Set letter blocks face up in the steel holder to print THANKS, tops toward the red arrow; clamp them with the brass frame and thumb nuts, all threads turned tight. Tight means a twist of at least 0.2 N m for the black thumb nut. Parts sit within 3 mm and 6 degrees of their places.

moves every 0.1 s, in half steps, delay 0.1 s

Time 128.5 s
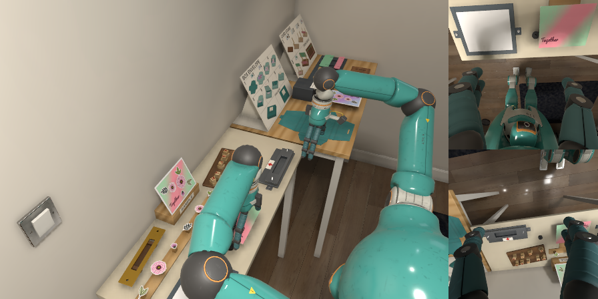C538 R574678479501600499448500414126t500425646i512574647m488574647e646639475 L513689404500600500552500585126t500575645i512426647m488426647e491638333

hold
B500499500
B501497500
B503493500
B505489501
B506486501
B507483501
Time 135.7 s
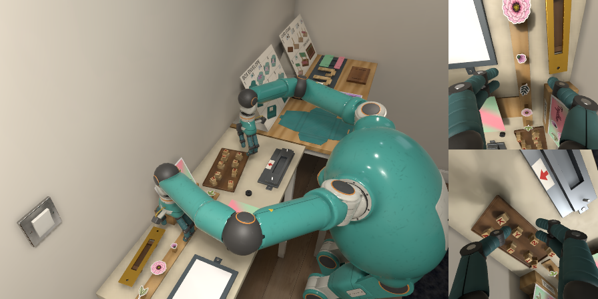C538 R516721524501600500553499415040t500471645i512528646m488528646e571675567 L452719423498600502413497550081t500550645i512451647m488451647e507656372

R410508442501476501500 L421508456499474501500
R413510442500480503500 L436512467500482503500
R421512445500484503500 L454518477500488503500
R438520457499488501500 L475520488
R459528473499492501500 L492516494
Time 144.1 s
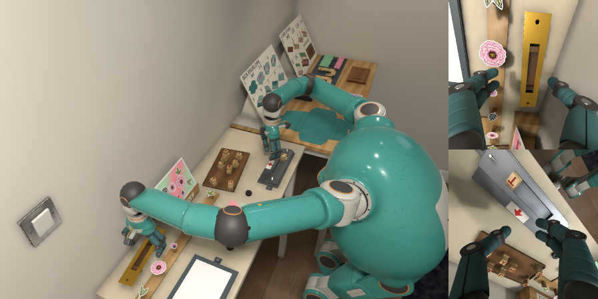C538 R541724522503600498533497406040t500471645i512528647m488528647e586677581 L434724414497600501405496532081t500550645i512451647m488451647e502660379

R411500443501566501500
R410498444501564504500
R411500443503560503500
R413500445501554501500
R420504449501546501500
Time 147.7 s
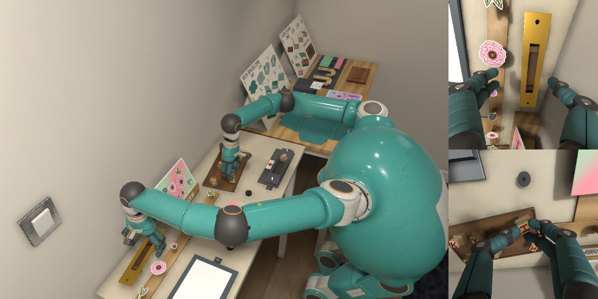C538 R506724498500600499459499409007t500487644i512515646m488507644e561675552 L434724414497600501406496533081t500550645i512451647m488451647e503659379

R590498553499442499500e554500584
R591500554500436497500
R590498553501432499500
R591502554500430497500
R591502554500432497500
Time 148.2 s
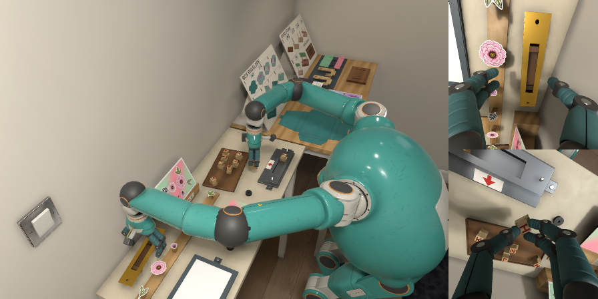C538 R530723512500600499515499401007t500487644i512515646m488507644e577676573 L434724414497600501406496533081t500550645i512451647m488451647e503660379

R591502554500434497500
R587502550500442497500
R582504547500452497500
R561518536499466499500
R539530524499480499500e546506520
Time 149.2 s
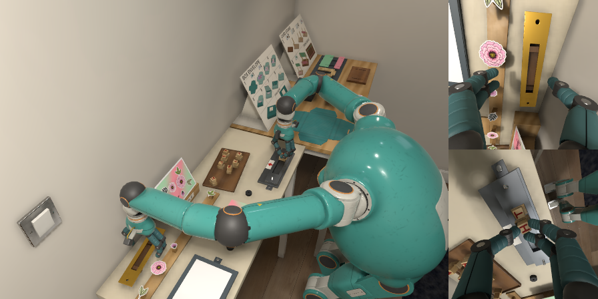C538 R557730528502600499568498427007t500487644i512515647m488507644e601679588 L434724414497600501406496533081t500550645i512451647m488451647e502660379

hold
hold
R499502501497502497500
R497504500496506493500t500505499
R497506500496506493500
R497508500499502496500
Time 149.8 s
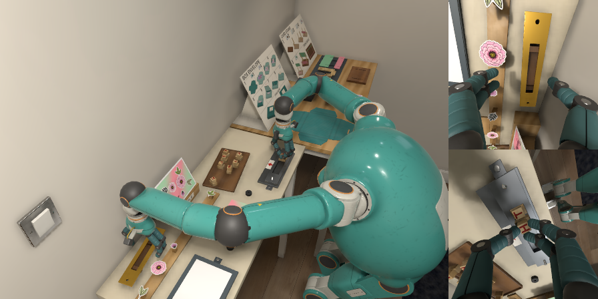C538 R557730528506600497566494425007t500487645i512515646m488507644e600679588 L434724414497600501406496533081t500550645i512451647m488451647e503660379

R500510500i500491497
R500510500t500504499i500492498m500501501
R500510500t500503499i500493498m500502501
R500512500i500494498m500502501
R500510500t500502499i500495498m500503501
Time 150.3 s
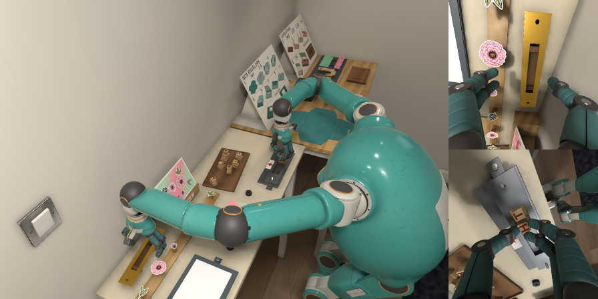C538 R557733528507600497565493425008t500486645i512515647m488509645e600681588 L434724414497600501406496533081t500550645i512451647m488451647e503660379

R501508501t500501500i500496499
R501506501
R501504501m500502500
R500502503i500497499
Rt500501499
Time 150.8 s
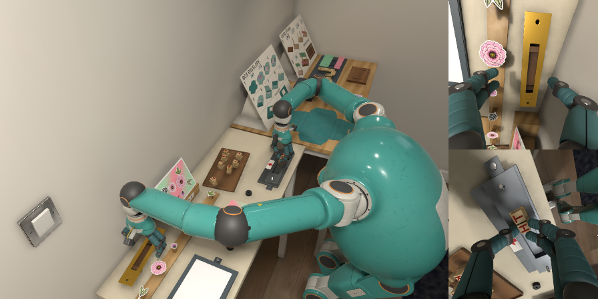C538 R557734529507600497566493425011t500485646i512515647m488511646e600682588 L434724414497600501406496533081t500550645i512451647m488451647e503660379

hold
Rt500502499i500495498
Rm500499500
Rt500501500i500497499
R500502500t500499500i500500501m500501500
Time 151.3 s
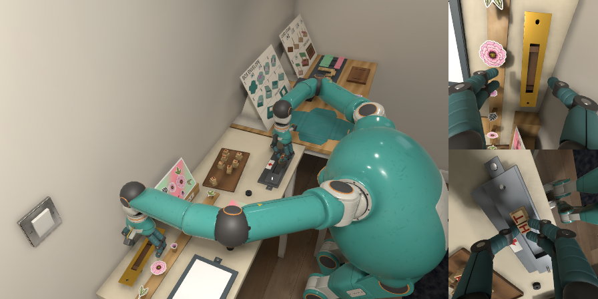C538 R557735529507600497565493425011t500486645i512515647m488512646e600682588 L434724414497600501406496533081t500550645i512451647m488451647e503660379

Rt500498500i500502500m500502500
R500502500t500497500i500503500m500504500
Rt500496500i500504500m500505500
Rt500492500i500507500m500509500
R500492500t500488500i500510500m500513501
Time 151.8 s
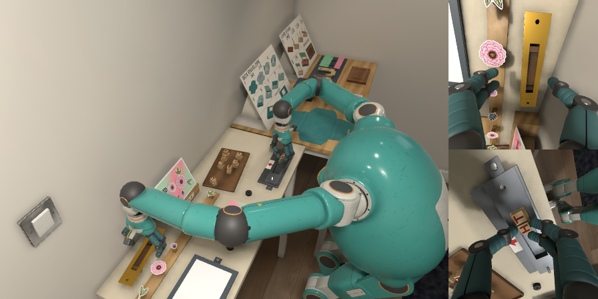C538 R557735529507600497565493425021t500480645i512520647m488517646e600682588 L434724414497600501406496533081t500550645i512451647m488451647e503660379

R500478500
R487460504500498500500
R463446510500490500500m500504500
R434454517501482501500m500502500
R410478524501474504500
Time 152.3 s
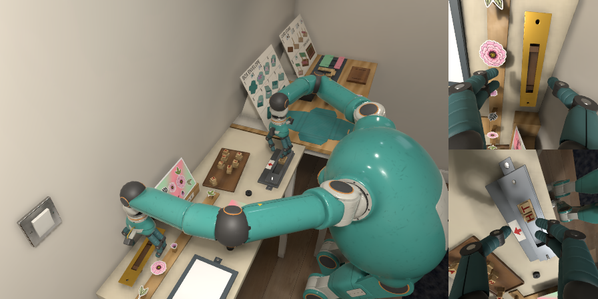C538 R552726530507600497569493428040t500471645i512528647m488528647e598678587 L435724414497600501406496533081t500550645i512451647m488451647e503660379

R397496527501468504500
R396500529501464504500e446498468
R394500527503462506500e446494466
R394500527503462506500e449496463
R396500529501464507500
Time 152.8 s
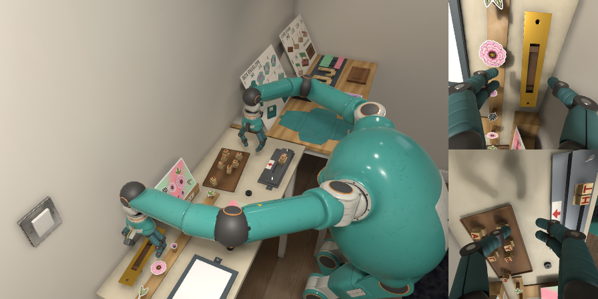C538 R524724537504600499588496453040t500471645i512528647m488528647e585678580 L434724414497600501406496533081t500550645i512451647m488451647e502660379

R398500529501468507500
R410508526501476504500
R427518519501484504500
R451526512501490504500
R477524508
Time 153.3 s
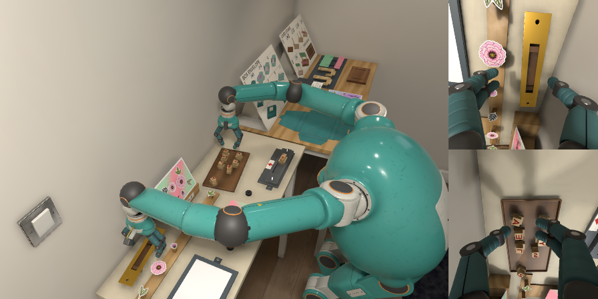C538 R499727544501600500597499475040t500471645i512528647m488528647e570678566 L434724414497600501406496533081t500550645i512451647m488451647e502660379

R494518503
hold
R500502500500500500500
hold
hold
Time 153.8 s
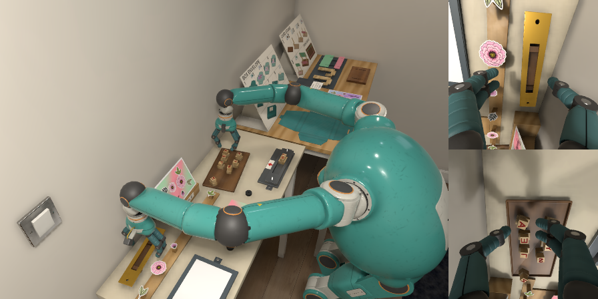C538 R499730544500600500597500476040t500471645i512528647m488528647e570679566 L434724414497600501406496533081t500550645i512451647m488451647e503660379

hold
R498510504500496500500t500508500i500490499m500492500
R498520510500492500500t500512500i500487499m500488500
R500524508500494500500t500512500i500487499m500488500
R500524506t500501500i500498500m500499500
R500518503t500505498i500496499m500496499
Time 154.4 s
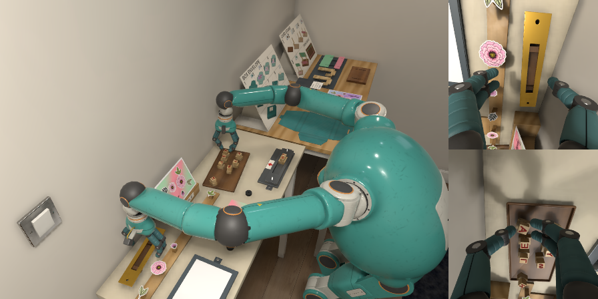C538 R499734546500600500598500479018t500482646i512516646m488518647e570682566 L434724414497600501406496533081t500550645i512451647m488451647e503660379

R500512500t500501500i500500501m500499500
Rt500505499i500497499m500496499
Rt500507498i500495498m500494498
Rt500502500i500497500m500497500
R500500500i500499500m500499500
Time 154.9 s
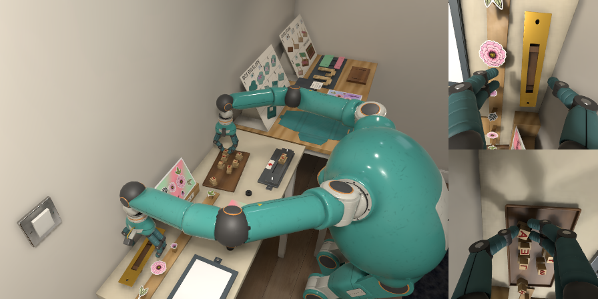C538 R499736546500600500598500479012t500485644i512514646m488516646e570683566 L434724414497600501406496533081t500550645i512451647m488451647e503660379

Rt500503499i500498500m500496499
Rt500507497i500495498m500493497
hold
Rt500507498i500496499m500492498
R500498500
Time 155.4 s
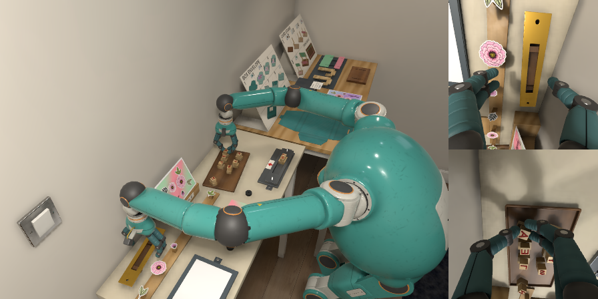C538 R498736546500600500598500479008t500487644i512509644m488516646e570683566 L434724414497600501406496533081t500550645i512451647m488451647e503660379

R500484500
R501468499500504500500t500506498i500499500m500490497
R514446495500522500500
R530434488500546500500t500505498m500491497e518464519
R549454479499570501500t500504499i500501501m500492498
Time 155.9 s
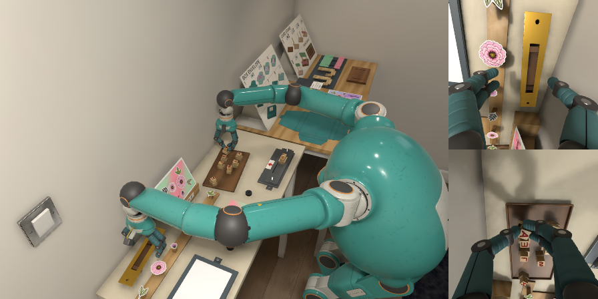C538 R501727545500600500595500468007t500488644i512507644m488516647e572677568 L434724414497600501406496533081t500550645i512451647m488451647e503660379

R565482473497586500500t500503499m500493498
R570498473497596497500
R565500475497600497500t500502499i500502500m500494498e533504529
R560502474497600500500m500495498e534500528
R559502475497600500500t500501500i500502501
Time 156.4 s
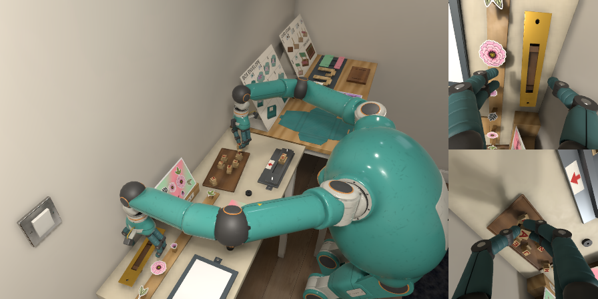C538 R517723538500600500539500408008t500486645i512509645m488516647e582678577 L434724414497600501406496533081t500550645i512451647m488451647e503660379

R557500477497600500500t500502500m500494498
R557502477496600498500t500504499i500499500m500493498
R557500477496602498500i500499499m500494498
R557500477497602500500i500499500e526490517
R560500474499602499500t500503499i500501500m500496499e521490513
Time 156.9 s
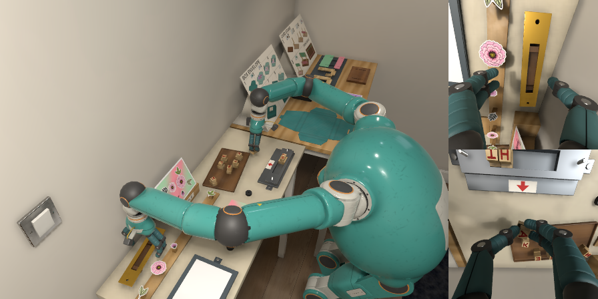C538 R532723532498600499458498409009t500486646i512509645m488515647e588678582 L434724414497600501406496533081t500550645i512451647m488451647e503660379

R563500474499600499500t500502499e521496513
R569500471497600500500i500502501e522496512
R573502470499596501500t500501500m500496499e522492512
R563516474499576499500e515498508
R545530480499552499500
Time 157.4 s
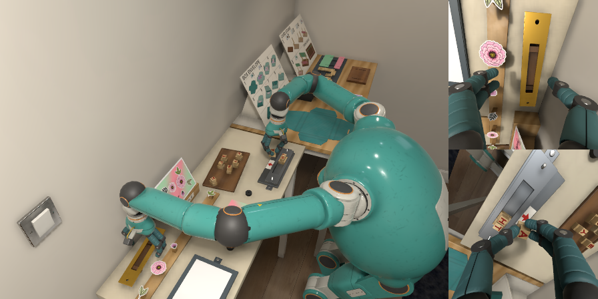C538 R552724524497600501401497486011t500485646i512511646m488515647e595676586 L434724414497600501406496533081t500550645i512451647m488451647e503660379

R523530490499528499500t500502499m500497499
R509524497
R500514500
R500506500500500500500i500501500m500498499
hold
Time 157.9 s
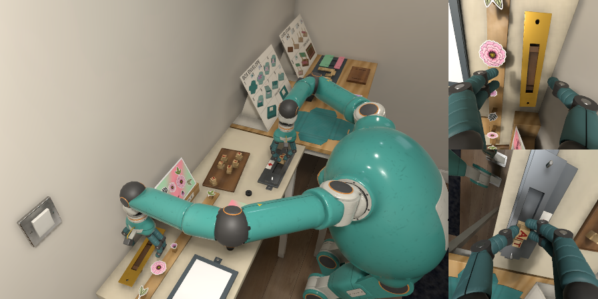C538 R556730523498600501400498504011t500485646i512511646m488515647e595679586 L434724414497600501406496533081t500550645i512451647m488451647e502660379

hold
Rt500503499i500499500m500496499
hold
Rt500504499m500495499
hold
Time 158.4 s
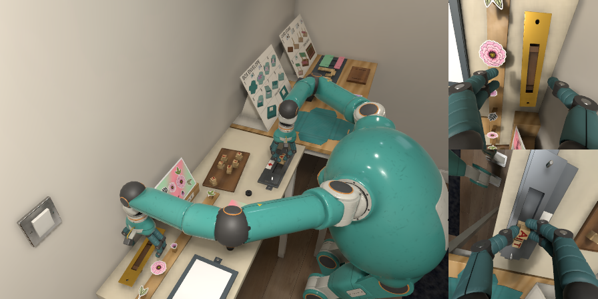C538 R556730523498600501400498504010t500485646i512511646m488515647e595679586 L434724414497600501406496533081t500550645i512451647m488451647e503660379

Rt500502500m500496499
R497502500499498499500
R496504498499498496500i500501500m500497499
R497506497499498496500t500501499
R499508499
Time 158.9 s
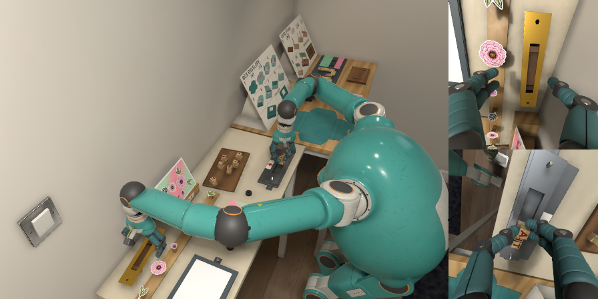C538 R556730522500600500400500502011t500485646i512511646m488515647e595680586 L434724414497600501406496533081t500550645i512451647m488451647e503660379

R500510500
R500510500
R500510500
R500510500t500503499i500499500
R500510500t500504499m500497499
